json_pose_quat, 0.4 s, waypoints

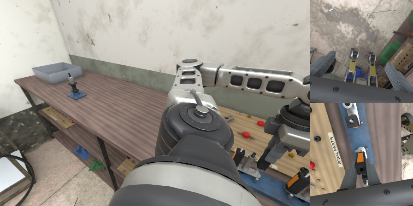R -197 -398 138, 0 0 -100, 29 96 0, 20. L 452 108 357, 0 0 -100, 0 -100 0, 110. Base. Head -74 32. Camera 64 -87 455, 23 -82 -52, -96 -27 0
{"right": {"position": [-0.197, -0.398, 0.138], "rotation": [0.000, 0.146, 0.989, -0.002], "gripper": 0.020}, "left": {"position": [0.452, 0.108, 0.357], "rotation": [0.000, 1.000, 0.001, 0.000], "gripper": 0.110}, "base": [0.000, 0.000, 0.000], "head": [-1.299, 0.550]}

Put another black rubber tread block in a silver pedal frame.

{"right": {"position": [-0.197, -0.398, 0.099], "rotation": [-0.001, 0.146, 0.989, -0.002], "gripper": 0.010}, "head": [-1.297, 0.550]}
